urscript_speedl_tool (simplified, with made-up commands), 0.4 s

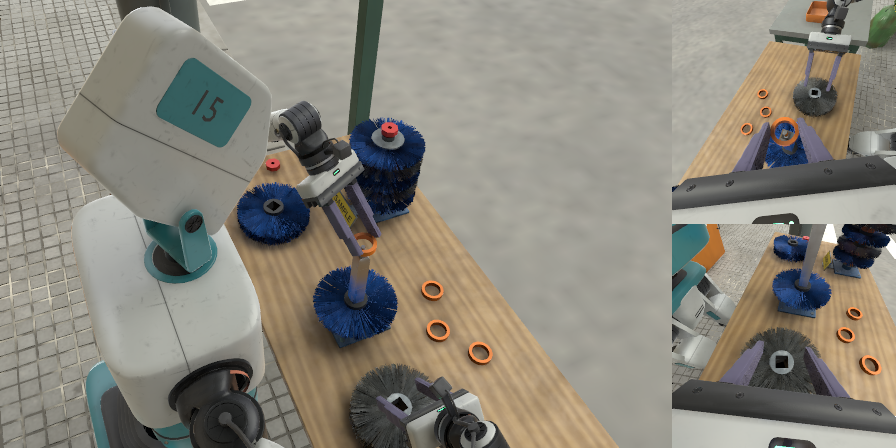R 179 977 451, -32 70 63, 89 0 46, 75. L 100 806 684, 51 77 -39, -62 0 -79, 50. Base. Camera 1078, 4 74 67, 100 -6 0

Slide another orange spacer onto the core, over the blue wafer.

right: speedl(in_tool([0.000, 0.000, 0.000, 0.00, 0.00, 0.00]), a=5)
right: rq_move(106)
left: speedl(in_tool([-0.034, 0.001, 0.039, 0.00, 0.00, 0.00]), a=5)
left: rq_move(175)
set_base([0.000, 0.000, 0.000])
